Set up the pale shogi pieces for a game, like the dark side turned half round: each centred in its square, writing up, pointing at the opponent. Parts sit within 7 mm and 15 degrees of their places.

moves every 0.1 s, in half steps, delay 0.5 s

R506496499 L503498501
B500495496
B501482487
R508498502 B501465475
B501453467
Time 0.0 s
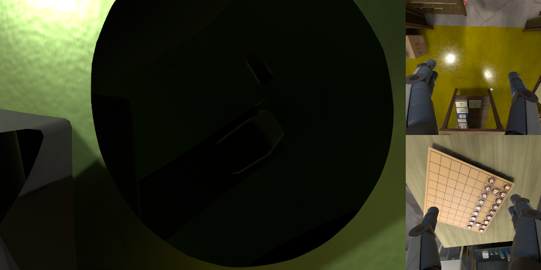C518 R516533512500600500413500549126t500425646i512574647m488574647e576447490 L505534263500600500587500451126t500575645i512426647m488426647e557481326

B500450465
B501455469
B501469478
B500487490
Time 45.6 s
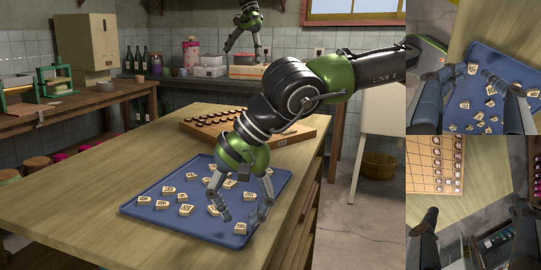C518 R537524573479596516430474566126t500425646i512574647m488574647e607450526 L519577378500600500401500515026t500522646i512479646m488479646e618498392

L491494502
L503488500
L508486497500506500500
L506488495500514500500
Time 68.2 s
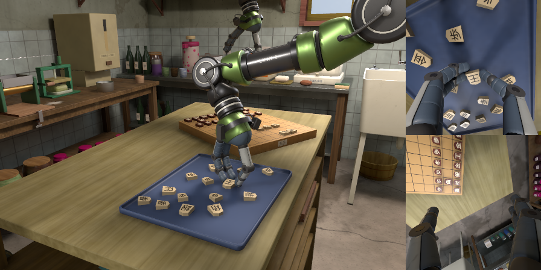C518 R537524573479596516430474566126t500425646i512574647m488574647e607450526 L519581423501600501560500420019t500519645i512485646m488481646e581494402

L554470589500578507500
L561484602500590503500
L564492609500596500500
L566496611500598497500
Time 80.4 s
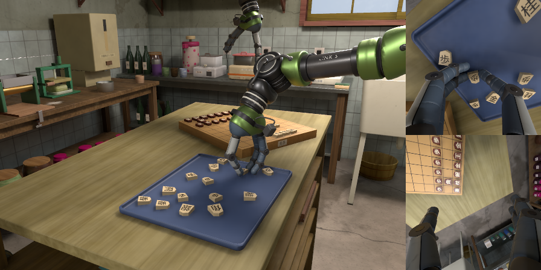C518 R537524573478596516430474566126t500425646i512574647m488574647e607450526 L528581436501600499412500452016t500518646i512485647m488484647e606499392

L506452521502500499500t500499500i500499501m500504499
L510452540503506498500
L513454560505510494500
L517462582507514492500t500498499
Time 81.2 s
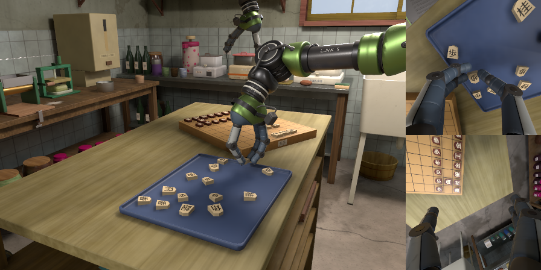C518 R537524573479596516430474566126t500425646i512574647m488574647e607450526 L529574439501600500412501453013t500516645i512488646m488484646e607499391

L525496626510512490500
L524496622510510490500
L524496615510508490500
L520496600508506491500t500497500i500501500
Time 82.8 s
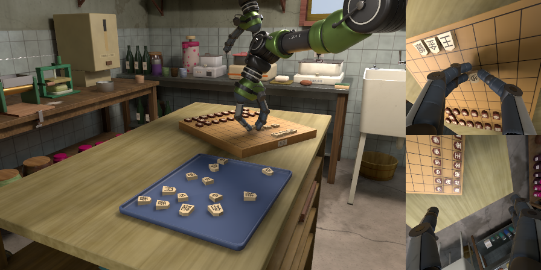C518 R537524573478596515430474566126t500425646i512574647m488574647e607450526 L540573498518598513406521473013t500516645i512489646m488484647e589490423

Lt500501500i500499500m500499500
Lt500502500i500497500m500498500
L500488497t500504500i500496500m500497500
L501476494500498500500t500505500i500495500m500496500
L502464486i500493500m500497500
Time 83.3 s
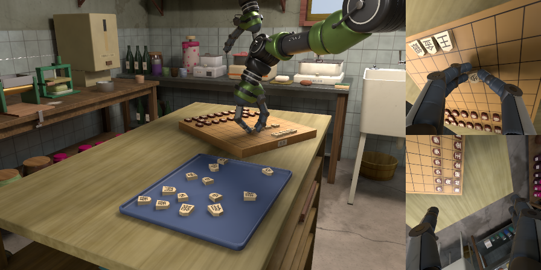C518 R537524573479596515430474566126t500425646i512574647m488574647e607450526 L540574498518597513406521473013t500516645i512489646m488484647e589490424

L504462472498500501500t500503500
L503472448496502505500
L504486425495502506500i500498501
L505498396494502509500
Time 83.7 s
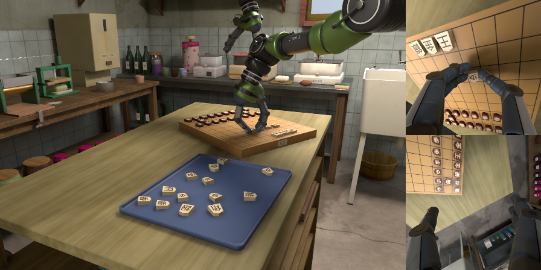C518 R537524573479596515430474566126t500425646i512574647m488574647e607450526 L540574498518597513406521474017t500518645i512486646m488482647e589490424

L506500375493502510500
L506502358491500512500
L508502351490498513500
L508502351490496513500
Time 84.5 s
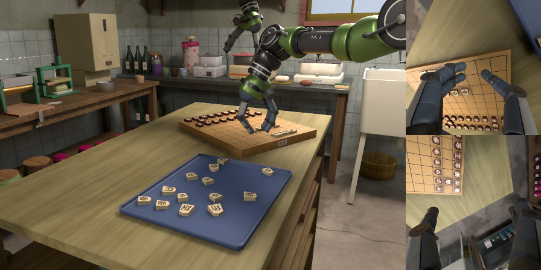C518 R537524573479596515430474566126t500425646i512574647m488574647e607450526 L541568474511599508404513474027t500523645i512479647m488479647e599498403

L504536442496494505500
L504526465497496502500
L501516482
hold
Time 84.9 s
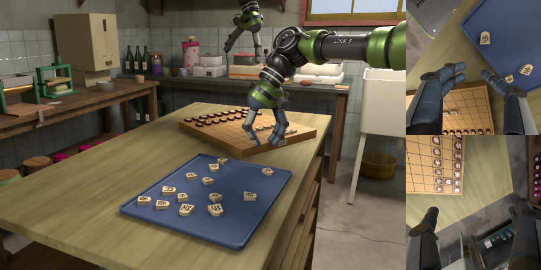C518 R537524573479596515430474566126t500425646i512574647m488574647e607450526 L542569452505600504405505471027t500523645i512479647m488479647e611499387

L502502496
hold
hold
L494506499
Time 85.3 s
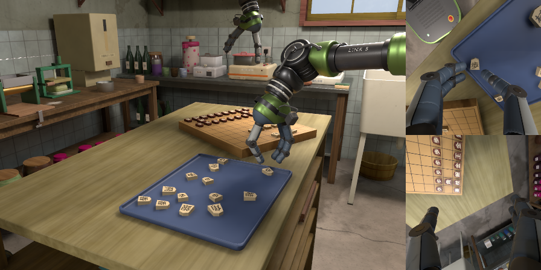C518 R537524573479596515430474566126t500425646i512574647m488574647e607450526 L542575438500600501406501466027t500523645i512479647m488479647e616498382

L489514498
L489518498
L493516498
L485510494
L474504489
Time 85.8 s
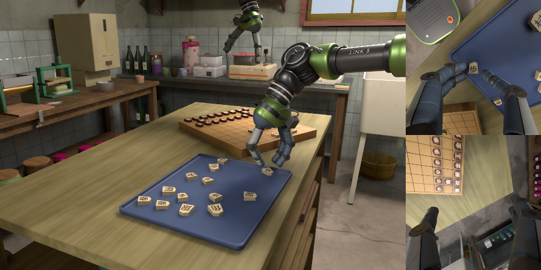C518 R537524573479596515430474566126t500425646i512574647m488574647e607450526 L542576437500600500406500466027t500523645i512479647m488479647e616498381

L470500487
L472498489
L478498491
L485498494
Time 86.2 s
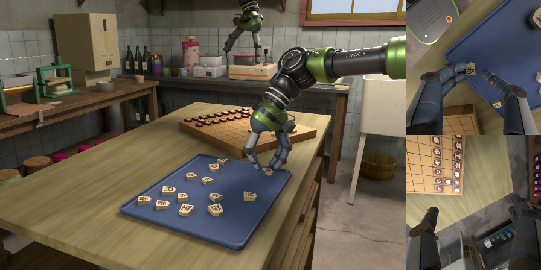C518 R537524573479596515430474566126t500425646i512574647m488574647e607450526 L540579437500600500406500466027t500523645i512479647m488479647e615498383

L498492497
L506486501498498501500
L508486501500492503500
L505490504501486502500
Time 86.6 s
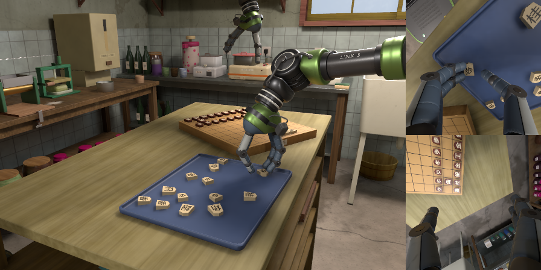C518 R537524573478596516430474566126t500425646i512574647m488574647e607450526 L536580435500600500406501466027t500523645i512479647m488479647e613499385

L501494504503472500500
L498494507502462499500
L498494507500452500500
L498492507500452500500
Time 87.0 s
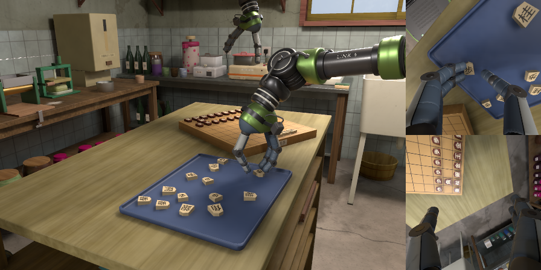C518 R537524573479596515430474566126t500425646i512574647m488574647e607450526 L534579435500600500406500466027t500523645i512479647m488479647e613499385

L499492506501458502500
L501494504501468502500
L501496502500480500500
hold
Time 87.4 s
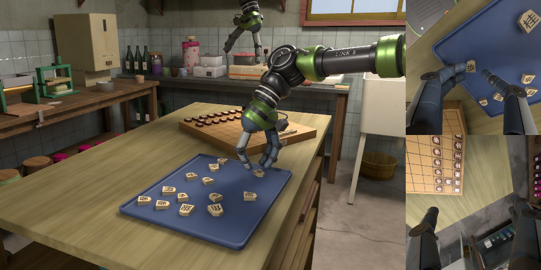C518 R538524573478596516430474566126t500425646i512574647m488574647e607450526 L535577435500600501410500456027t500523645i512479647m488479647e612499386

L502498499502496499500
hold
hold
hold
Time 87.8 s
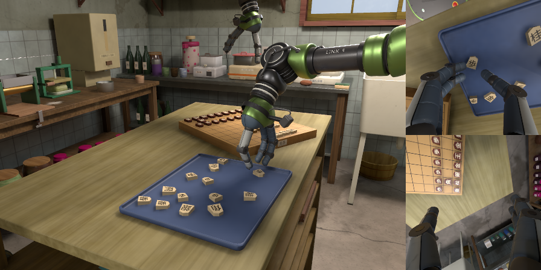C518 R537524573479596515430474566126t500425646i512574647m488574647e607450526 L534576437499600501427500432027t500523645i512479647m488479647e608499390

L501514502500492500500
L501528504500484500500
L501532504500484500500
L501524502
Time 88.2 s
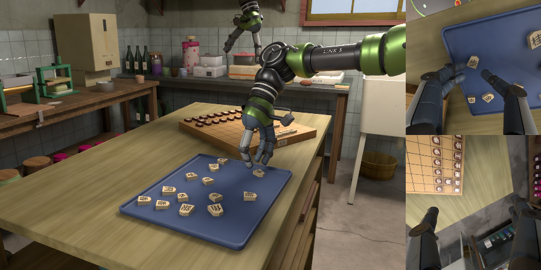C518 R537524573479596515430474566126t500425646i512574647m488574647e607450526 L534576437499600501430500429027t500523645i512479647m488479647e607499390

L502512499
hold
hold
L502502499
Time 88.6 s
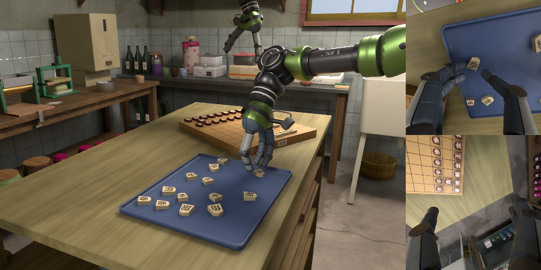C518 R537524573478596516430474566126t500425646i512574647m488574647e607450526 L534579437499600502434501425027t500523645i512479647m488479647e606499391

Li500499500
Lt500496500i500505500m500505500
hold
L502502499500498500500t500495500m500505500
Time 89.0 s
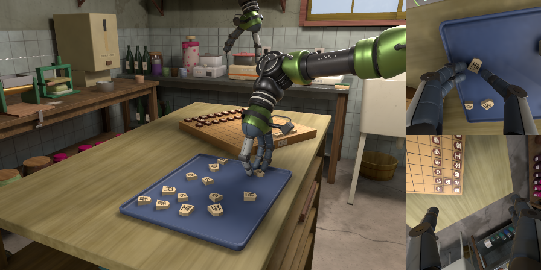C518 R537524573478596515430474566126t500425646i512574647m488574647e607450526 L534581438499600502436501423027t500523645i512479647m488479647e605499393

Lt500495500i500505500m500504500
L500504497t500499499i500502499m500502499
L500504497500498500500t500496499i500504499m500504499
Li500504499
L502502499500498500500
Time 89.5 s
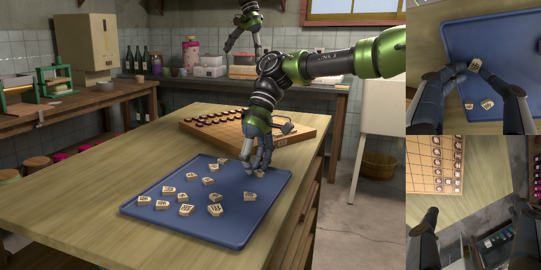C518 R538524573478596515430474566126t500425646i512574647m488574647e607450526 L534581438499600502436501423024t500521645i512480647m488481647e605499393

hold
L503490498500502500500
L502476499501502502500
L506460505505496506500i500505499m500501500
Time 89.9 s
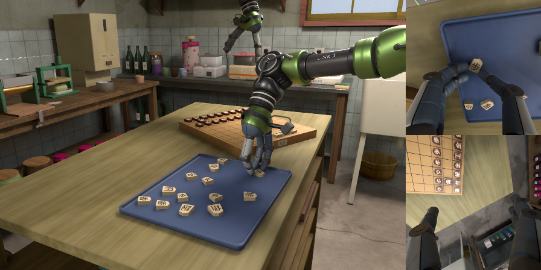C518 R538524573478596515430474566126t500425646i512574647m488574647e607450526 L534581438499600502437501422016t500517645i512483646m488486646e605499393

L511452514508486511500i500504499
L519452528513470510500
L522454543516454508500
L530462560520436503500
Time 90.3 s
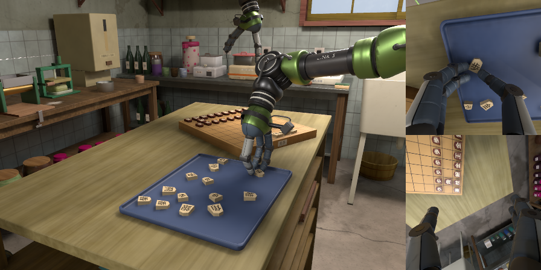C518 R538524573478596515430474566126t500425646i512574647m488574647e607450526 L534581438499600501437501422013t500516645i512484646m488488646e605499393

L536470575524420499500m500499500
L539480586531410494500
L543488590534404492500
L545494594536400488500
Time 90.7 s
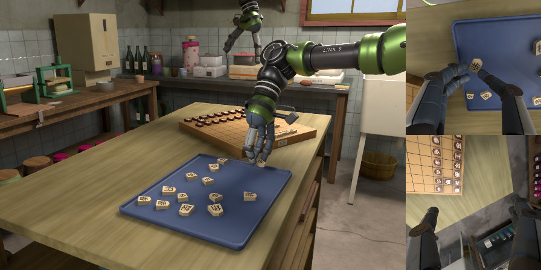C518 R537524573479596515430474566126t500425646i512574647m488574647e607450526 L535574440494600505443501418013t500516645i512484647m488489646e607499391

L547496592534398482500i500504499m500501500
L546496595530396477500t500497499i500505499
L546498595525394474500
L545500596517392472500
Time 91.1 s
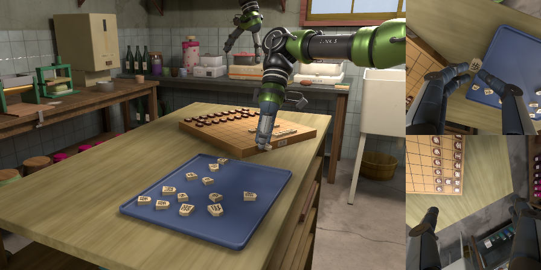C518 R537524573479596515430474566126t500425646i512574647m488574647e607450526 L540569452488598516483513402013t500516645i512484647m488488646e604499394

L546502598511392472500
L546500598506390475500
L546500598504388479500
L546500598500386483500
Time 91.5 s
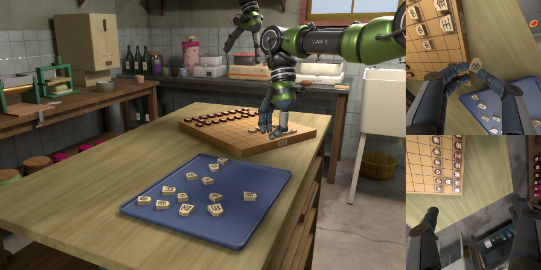C518 R537524573479596516430474566126t500425646i512574647m488574647e607450526 L548568469483595526542531415013t500516645i512484647m488488646e601498400

L546500598498384487500
L545500596497386490500
L542498593496390495500
L537498582496402498500
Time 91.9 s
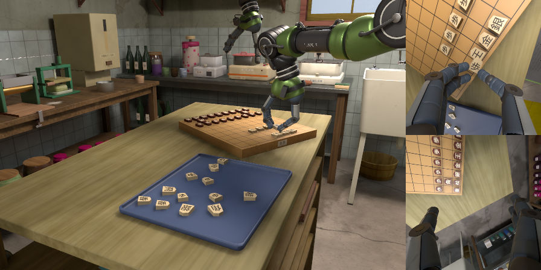C518 R537524573479596516430474566126t500425646i512574647m488574647e607450526 L555568486481596522588526461013t500516645i512484647m488489646e597496408

L530500570496418501500
L524508552498438501500
L518514537498454501500
L512522519500472500500
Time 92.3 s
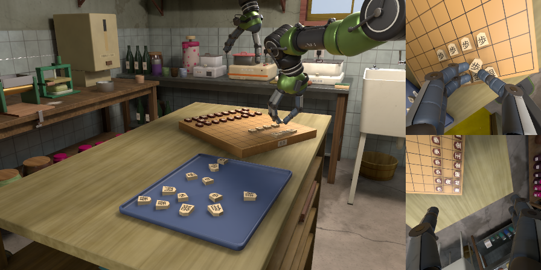C518 R537524573479596516430474566126t500425646i512574647m488574647e607450526 L562568500479597508596520518013t500516645i512484647m488489646e595494418

L506526508500484500500t500498500
L503524500
L500518500
Lt500497499
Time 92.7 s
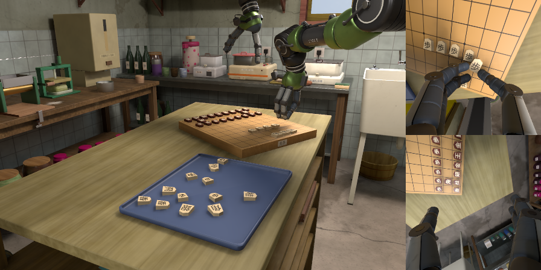C518 R537524573478596515430474566126t500425646i512574647m488574647e607450526 L569569515480598491569521569013t500516645i512484647m488489646e595490428

hold
hold
hold
hold
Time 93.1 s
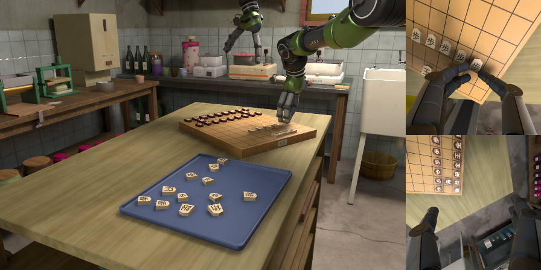C518 R537524573478596515430474566126t500425646i512574647m488574647e607450526 L570573518481597487560521577013t500517645i512484647m488489646e595487433

hold
hold
hold
Lt500499499i500502499
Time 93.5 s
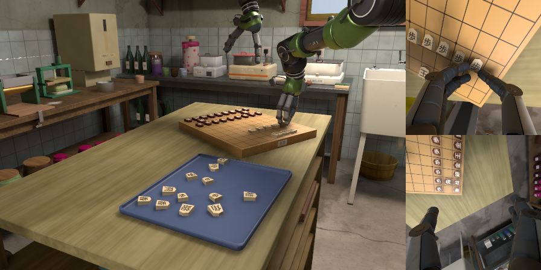C518 R538524573478596515430474566126t500425646i512574647m488574647e607450526 L570574518481598488559521578013t500516645i512484647m488489646e595487433

L502498496501498502500t500501500i500501500
Lt500502500i500498500m500498500
Lt500503500i500497500m500497500
L500488497500500500500t500504500i500496500m500495500
L499476496500502500500t500508500i500493499m500491500
L492464489t500505500m500491500
L483462478i500497500m500493501
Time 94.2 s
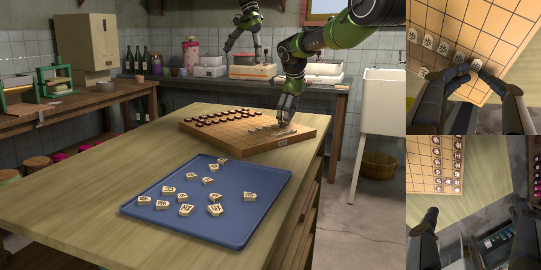C518 R537524573478596515430474566126t500425646i512574647m488574647e607450526 L570574518481597488559521578014t500517645i512484647m488489646e595487433

L470472460500498497500
L455484444502496496500
L436496421502494496500
L422498406502494496500
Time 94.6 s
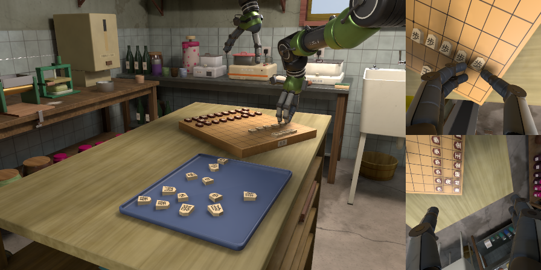C518 R537524573478596515430474566126t500425646i512574647m488574647e607450526 L570572518481597488559521578026t500523645i512479647m488482646e595488432

L412500393504492495500
L406500388504490495500
L404500385505490496500
L402500383505488496500
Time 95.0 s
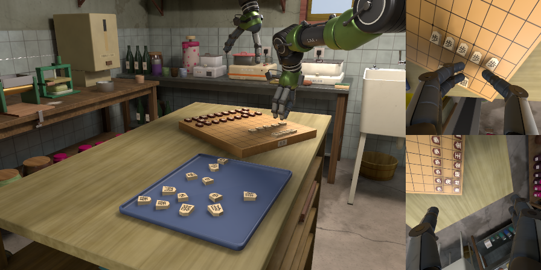C518 R538524573478596515430474566126t500425646i512574647m488574647e607450526 L564568511483598489559519579030t500524645i512477647m488477647e595491426

L404500382504486495500
L404500382502486496500
L405500384502486496500
L404500385503484498500
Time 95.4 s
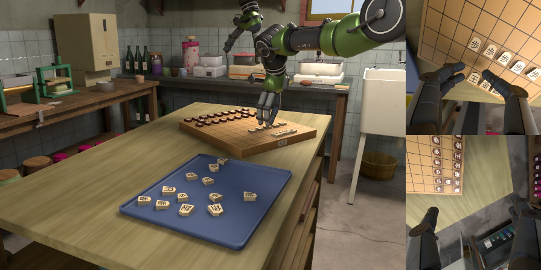C518 R537524573478596515430474566126t500425646i512574647m488574647e607450526 L551568496486599490556516581030t500524645i512477647m488477647e593495414

L404500385505484496500
L402502383505484496500
L404508382505484496500
L402516383503486498500
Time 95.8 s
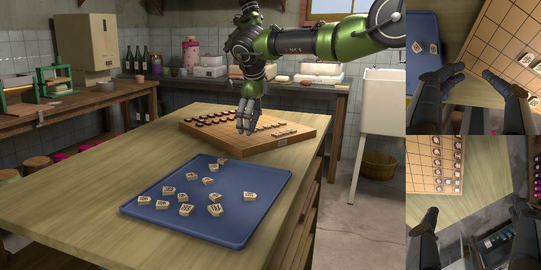C518 R537524573478596515430474566126t500425646i512574647m488574647e607450526 L532568473490599492549512586030t500524645i512477647m488477647e592496405

L405524384503486498500
L405528386503488498500
L409526388505488496500
L412522393505490496500
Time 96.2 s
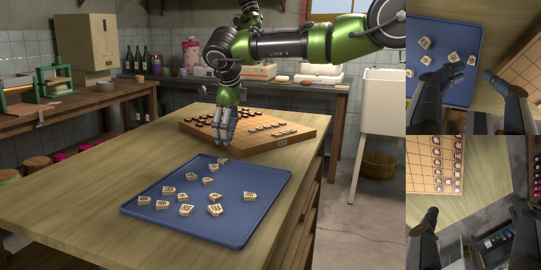C518 R537524573478596515430474566126t500425646i512574647m488574647e607450526 L515569453494600495541507591030t500524645i512477647m488477647e588496401

L424514405503492498500
L436508421502494499500
L453502440502496499500
L466498458
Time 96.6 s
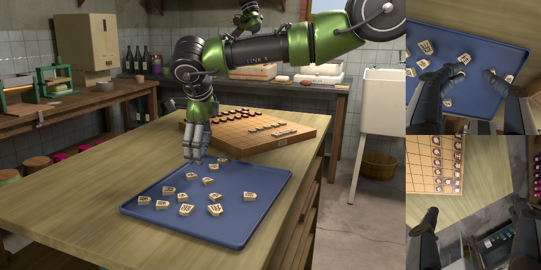C518 R537524573478596516430474566126t500425646i512574647m488574647e607450526 L498573433496600497534504594030t500524645i512477647m488477647e577493398

L481498474500498500500
L492498486
hold
hold
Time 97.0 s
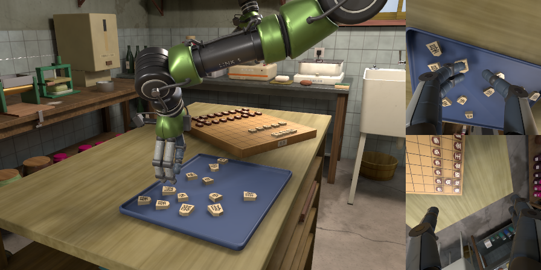C518 R537524573479596516430474566126t500425646i512574647m488574647e607450526 L484576417498600500529501596030t500524645i512477647m488477647e561486394

hold
hold
hold
L504496502
